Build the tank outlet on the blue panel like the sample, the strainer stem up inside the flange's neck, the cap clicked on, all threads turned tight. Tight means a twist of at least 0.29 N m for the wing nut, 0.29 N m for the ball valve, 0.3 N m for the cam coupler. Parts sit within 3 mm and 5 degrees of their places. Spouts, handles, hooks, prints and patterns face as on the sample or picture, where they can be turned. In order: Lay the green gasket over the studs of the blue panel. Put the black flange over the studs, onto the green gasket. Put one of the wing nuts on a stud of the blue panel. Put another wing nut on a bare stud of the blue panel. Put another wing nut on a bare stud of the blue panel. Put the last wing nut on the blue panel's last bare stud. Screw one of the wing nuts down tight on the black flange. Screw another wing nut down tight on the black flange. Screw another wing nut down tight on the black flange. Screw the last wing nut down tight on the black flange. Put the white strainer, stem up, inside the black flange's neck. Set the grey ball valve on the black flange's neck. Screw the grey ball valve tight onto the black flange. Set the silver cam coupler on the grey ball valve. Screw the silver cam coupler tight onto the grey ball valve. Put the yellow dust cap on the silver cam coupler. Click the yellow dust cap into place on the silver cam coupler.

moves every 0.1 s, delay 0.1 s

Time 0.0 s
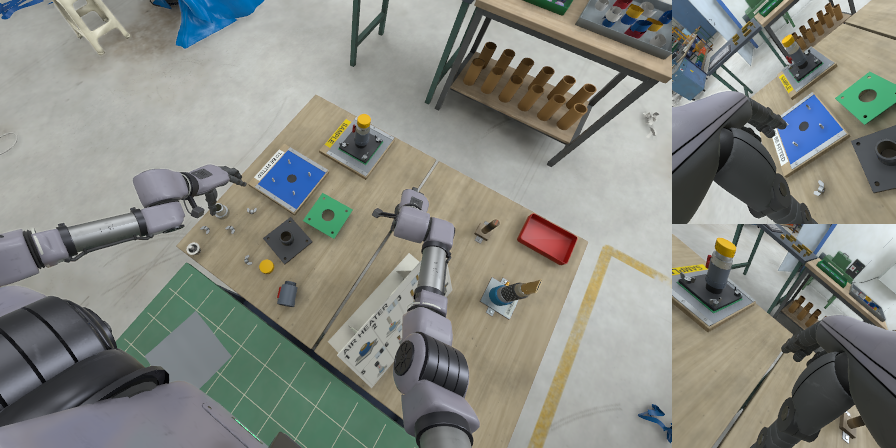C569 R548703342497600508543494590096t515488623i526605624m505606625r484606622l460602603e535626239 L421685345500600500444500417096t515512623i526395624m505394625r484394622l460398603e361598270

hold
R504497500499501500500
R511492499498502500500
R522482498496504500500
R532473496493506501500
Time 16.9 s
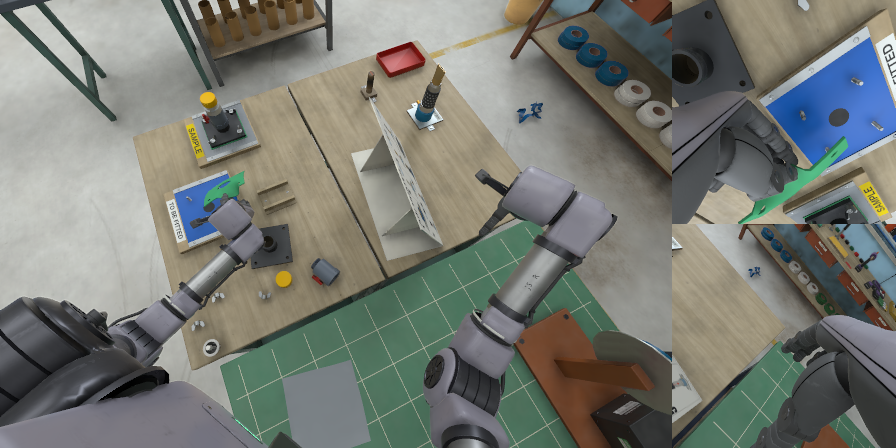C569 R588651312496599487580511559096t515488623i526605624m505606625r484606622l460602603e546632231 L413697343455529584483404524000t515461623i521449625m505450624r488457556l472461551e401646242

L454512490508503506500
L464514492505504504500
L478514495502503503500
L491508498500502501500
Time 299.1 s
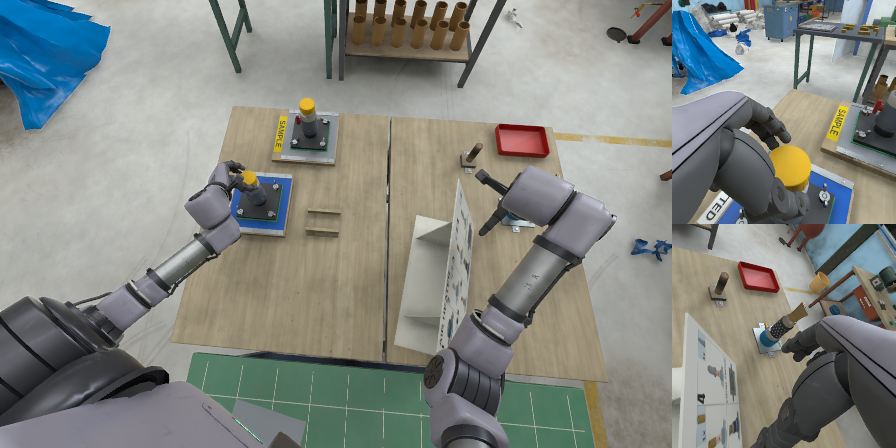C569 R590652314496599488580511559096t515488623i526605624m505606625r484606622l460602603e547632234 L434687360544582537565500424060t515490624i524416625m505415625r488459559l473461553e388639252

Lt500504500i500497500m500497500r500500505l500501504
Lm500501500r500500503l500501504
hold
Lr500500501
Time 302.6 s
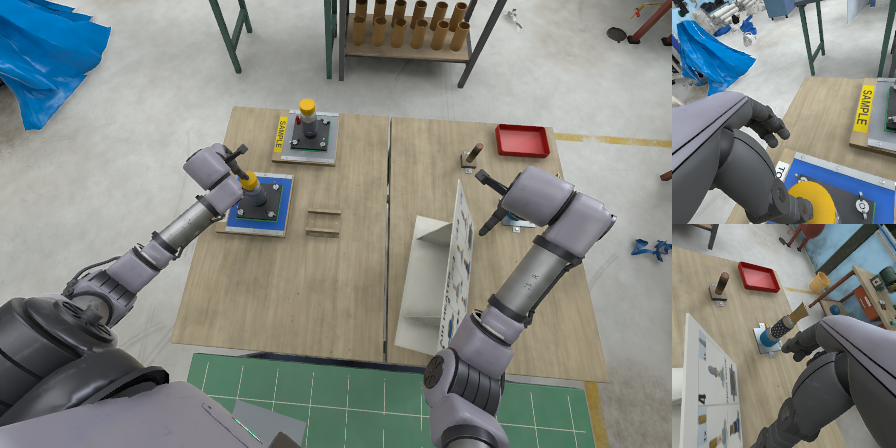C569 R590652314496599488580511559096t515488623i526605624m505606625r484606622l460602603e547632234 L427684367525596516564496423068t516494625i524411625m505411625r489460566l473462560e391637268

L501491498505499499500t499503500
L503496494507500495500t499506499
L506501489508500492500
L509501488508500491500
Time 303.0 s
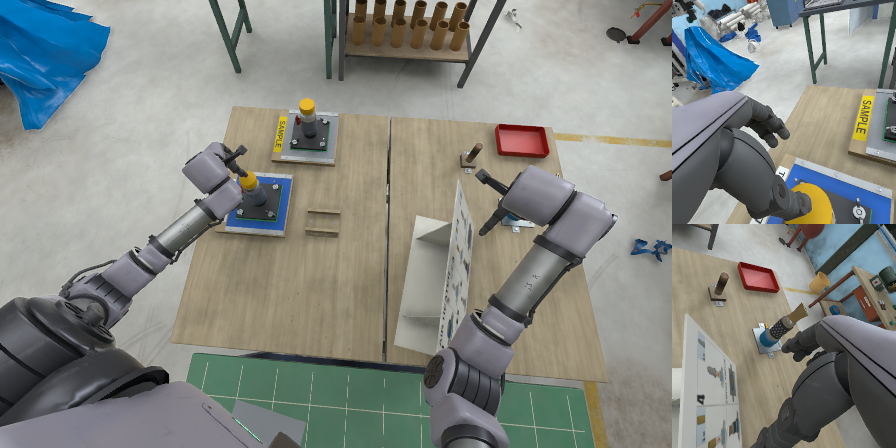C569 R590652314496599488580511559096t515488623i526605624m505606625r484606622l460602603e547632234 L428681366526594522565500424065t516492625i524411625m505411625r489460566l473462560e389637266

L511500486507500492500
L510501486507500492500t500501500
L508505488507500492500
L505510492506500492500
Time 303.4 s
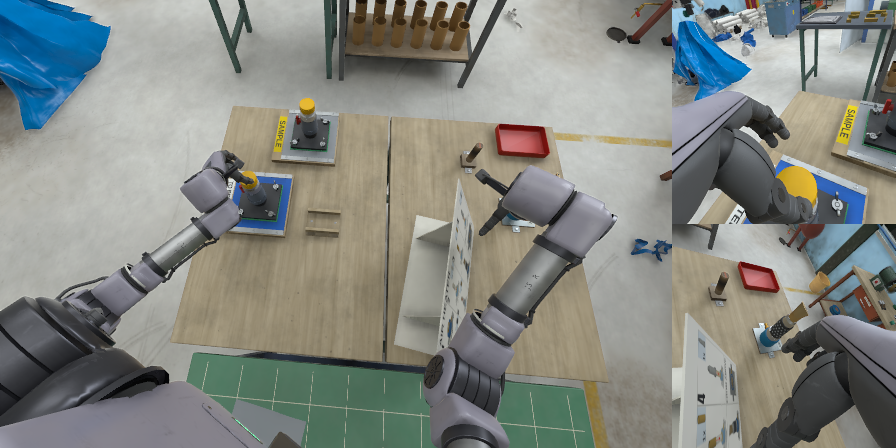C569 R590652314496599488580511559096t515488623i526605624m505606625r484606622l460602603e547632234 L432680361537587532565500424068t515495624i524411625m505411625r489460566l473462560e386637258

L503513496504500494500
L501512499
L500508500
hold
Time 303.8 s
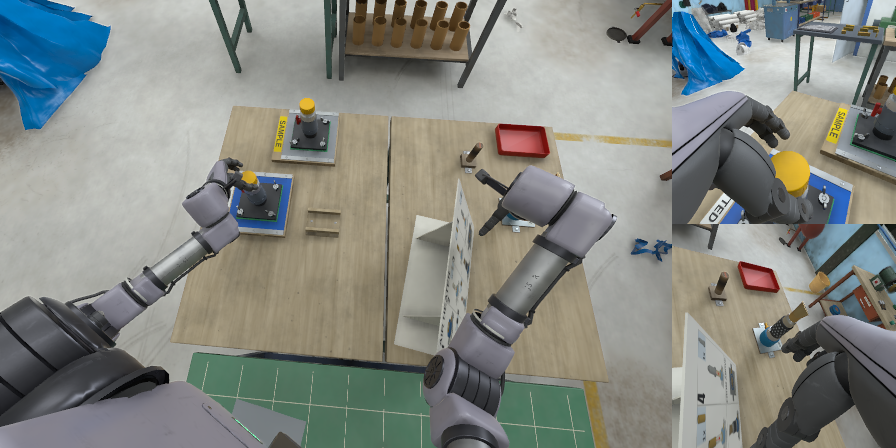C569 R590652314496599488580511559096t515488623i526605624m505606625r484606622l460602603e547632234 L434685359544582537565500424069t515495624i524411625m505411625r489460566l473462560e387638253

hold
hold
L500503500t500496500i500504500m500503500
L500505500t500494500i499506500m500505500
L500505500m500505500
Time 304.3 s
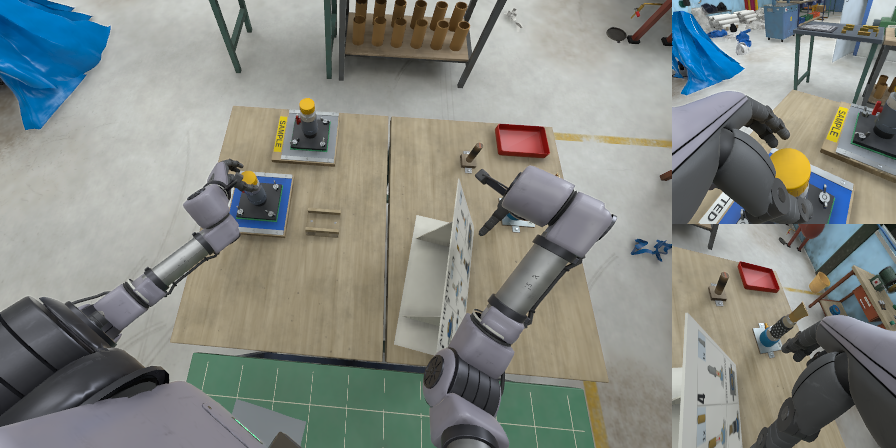C569 R590652314496599488580511559096t515488623i526605624m505606625r484606622l460602603e547632234 L434686359544582537565500424068t515495624i524412625m505412625r489460566l473462560e387638253

Lt500495500i499505500m500505500
L500501501t500495500i500505500m500505500
Li500505500m500505500
Lt500496500i500505500m500505500
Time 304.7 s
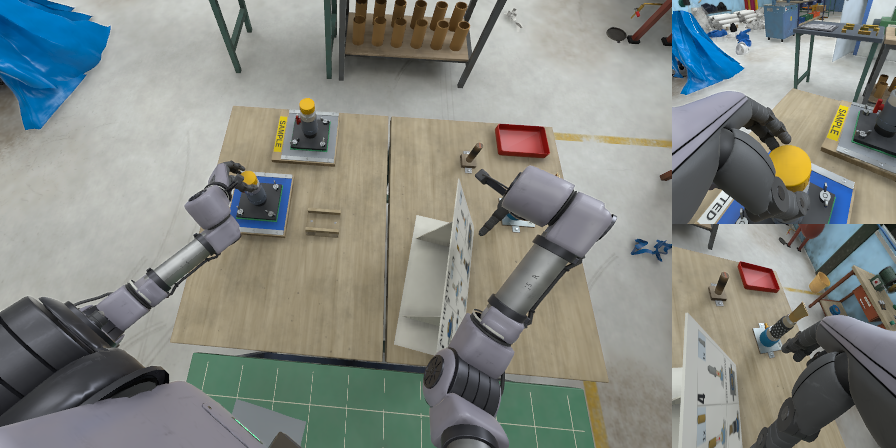C569 R590652314496599488580511559096t515488623i526605624m505606625r484606622l460602603e547632234 L434687360544582537565500424054t515488624i524419625m505418626r489460566l473462560e388639252

Lt500496500i500505500m500505500
Lt500496500i500505500m500505500
Lt500496500i500499500m500501500
Lt500492499i500504499m500504498
Lt502475495i499513498m500513496r500500498l500500498
Lt504460487i498522495m500521493r500500497
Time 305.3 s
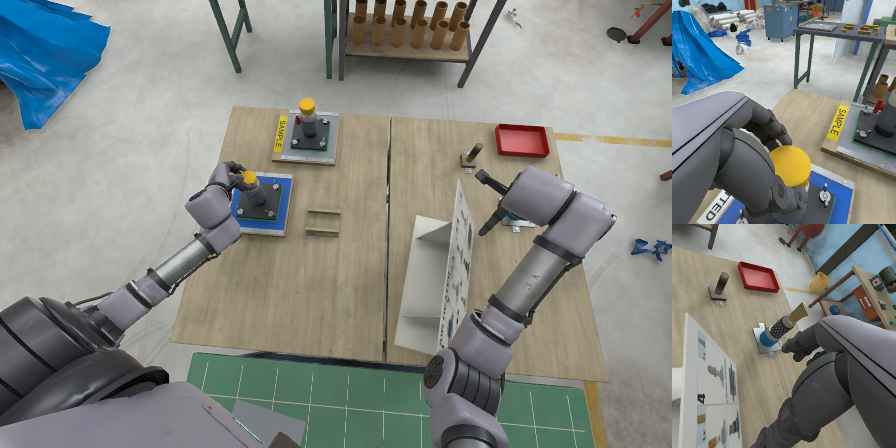C569 R590652314496599488580511559096t515488623i526605624m505606625r484606622l460602603e547632234 L434687360544582537565500424043t515482624i523424625m505424625r489460566l473462559e388639252

Lt504457483i498524494m500523492l500500497
Lt505455482i498525493m500524491r500500497
Lr500500497l500500498
Ll500500498
L500499499r500500497l500500498
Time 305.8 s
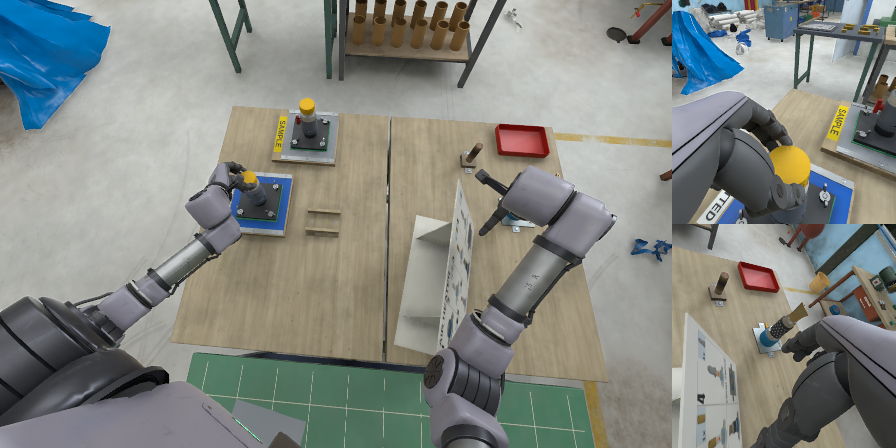C569 R590652314496599488580511559096t515488623i526605624m505606625r484606622l460602603e547632234 L434687360543582537565500424041t514481624i523425625m505425625r489460561l473462556e388639252

L500497499
Lt506456482r500499497l500499498
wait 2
Lt503476494i499513498m500513497
Lt499500500i500501500m500501500r500501501l500501501
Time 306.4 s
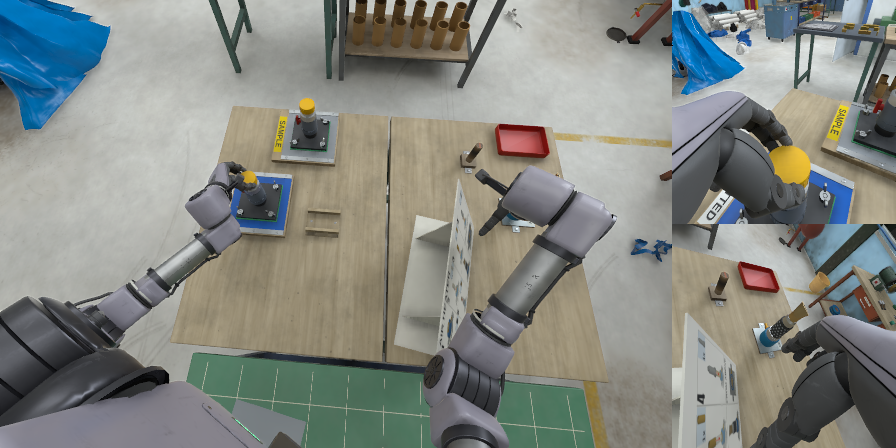C569 R590652314496599488580511559096t515488623i526605624m505606625r484606622l460602603e547632234 L434687360543582537565500424041t514481624i523425625m505424625r488459557l473461553e388639252

Lt500501500i500499500m500499500
L499498500
Lt500500499i500500499
Li500500499m500500499
Lt500504500i500496500m500496500
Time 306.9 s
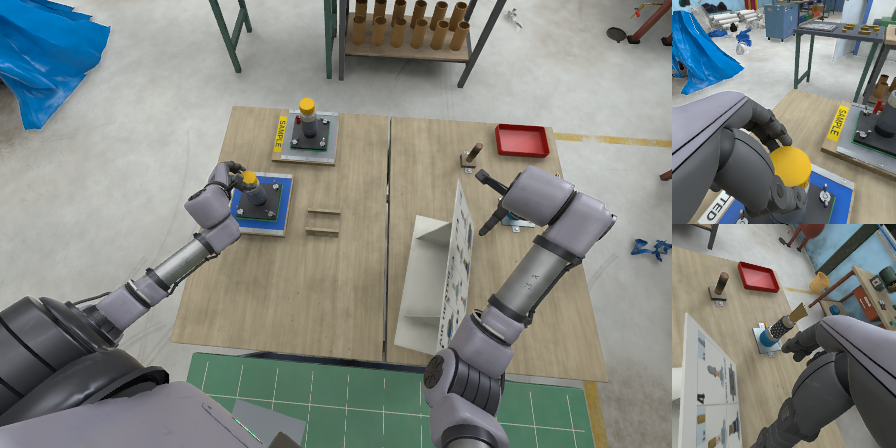C569 R590652314496599488580511559096t515488623i526605624m505606625r484606622l460602603e547632234 L434687360544582537565500424046t514483624i523423625m505422626r489460558l473462554e388639252

Lt501509500i501492501m500491500r500500504l500500503
Lt501511500i501490500m500489500r500500505l500500504
Lt501510500i501489500m500489500r500500506l500500504
Lt500509500i501489500m500490500r500500504l500500503
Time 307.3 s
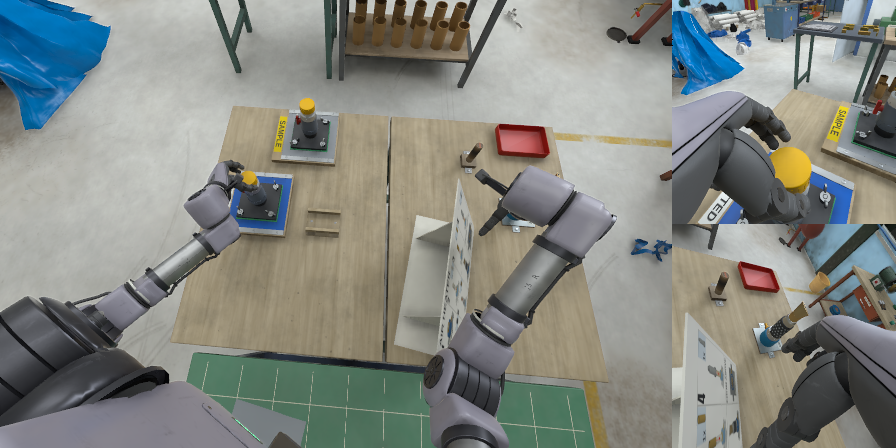C569 R590652314496599488580511559096t515488623i526605624m505606625r484606622l460602603e547632234 L434686360544582537565500424064t515492624i524414625m505413625r489460562l473462557e387639252

Lt500507500i501491500m500492500
Li500496500
Li500500499m500499500r500500501
Li500502500m500502500
hold
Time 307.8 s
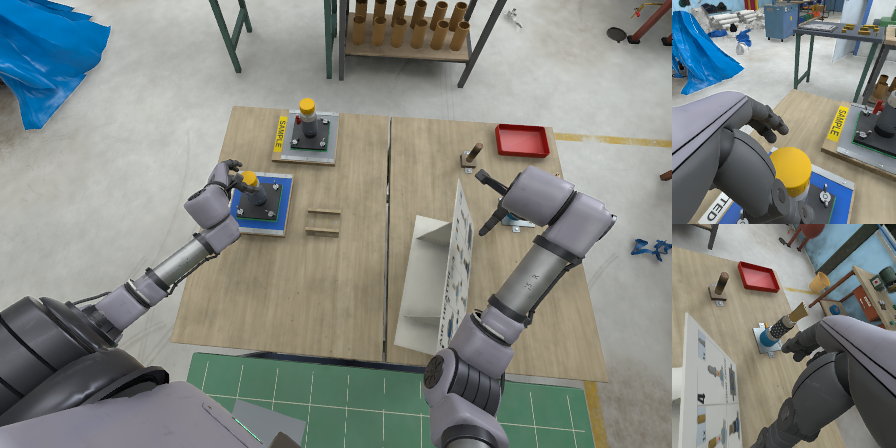C569 R590652314496599488580511559096t515488623i526605624m505606625r484606622l460602603e547632234 L434686360544582537565500424081t515501624i525405625m505404625r489460566l473462559e387639253

hold
L500499500
L500496499
L498492499
L496482498
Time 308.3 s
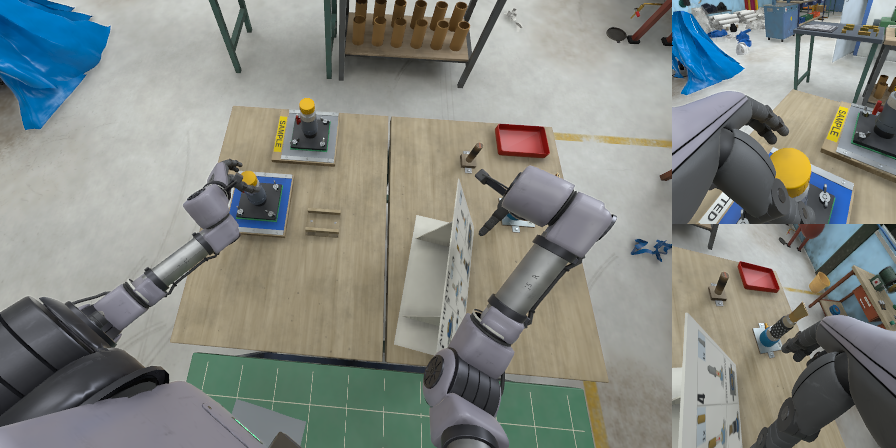C569 R590652314496599488580511559096t515488623i526605624m505606625r484606622l460602603e547632234 L434685359544582537565500424080t515501624i525406625m505406625r489460566l473462559e387638253

L494470496
L494461496
L497458497
L500464499
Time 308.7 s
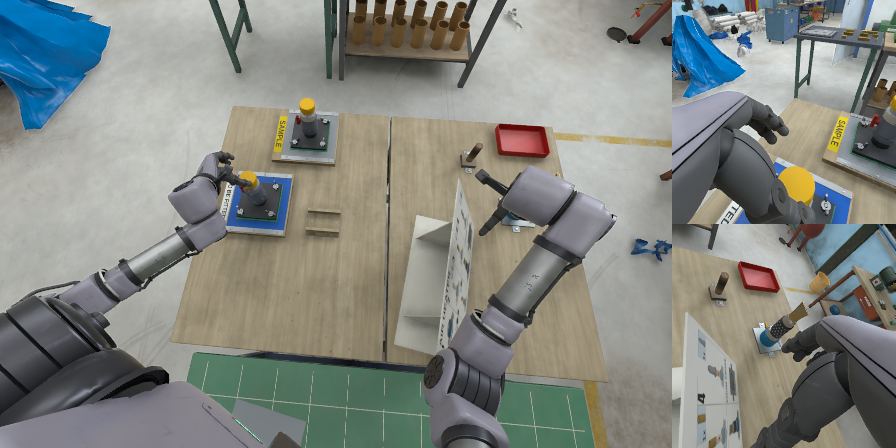C569 R590652314496599488580511559096t515488623i526605624m505606625r484606622l460602603e547632234 L431673358543582537565500424080t515501624i525406625m505406625r489460566l473462559e377630256

L501474499
L501486499
L501494500
hold
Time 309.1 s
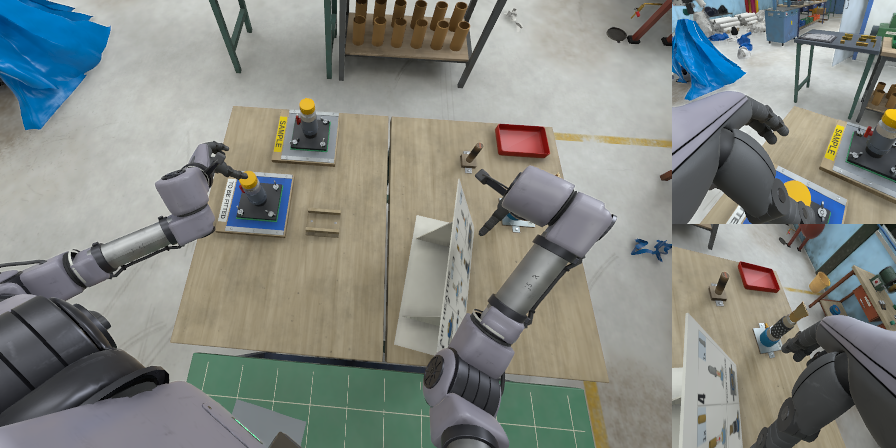C569 R590652314496599488580511559096t515488623i526605624m505606625r484606622l460602603e547632234 L432663358543582537565500424080t515501624i525406625m505406625r489460566l473462559e368618264

hold
L500500500
hold
hold
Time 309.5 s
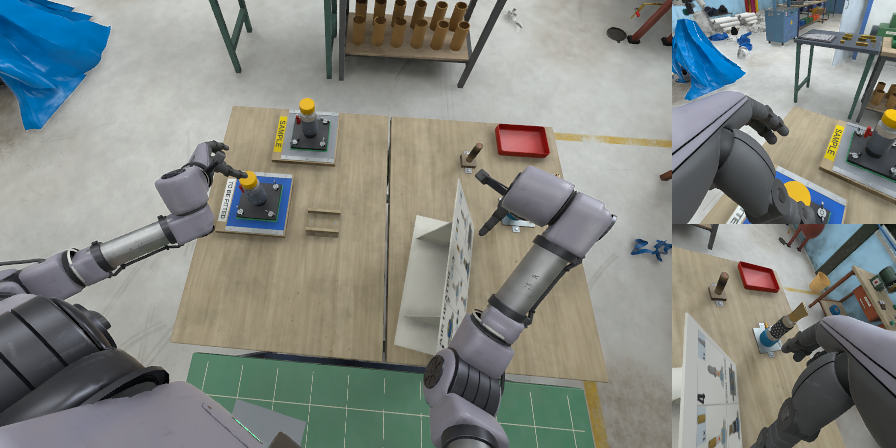C569 R590652314496599488580511559096t515488623i526605624m505606625r484606622l460602603e547632234 L432663358543582537565500424080t515501624i525406625m505406625r489460566l473462559e368618264

hold
hold
hold
hold
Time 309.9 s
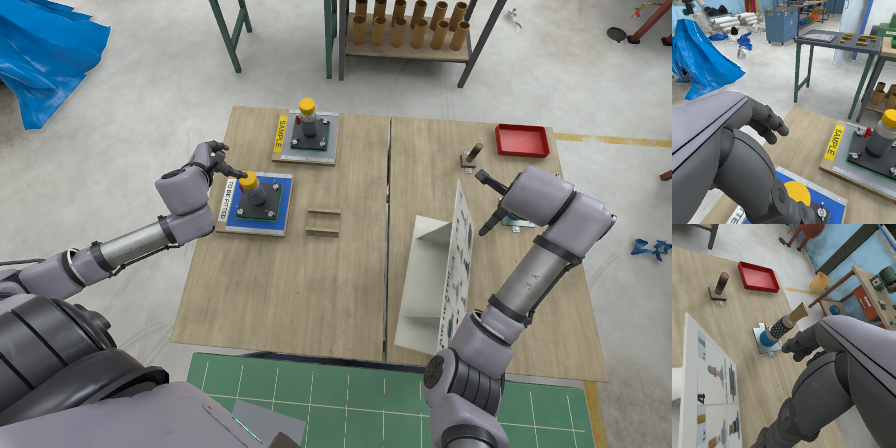C569 R590652314496599488580511559096t515488623i526605624m505606625r484606622l460602603e547632234 L432663358543582537565500424080t515501624i525406625m505406625r489460566l473462559e368618264

done
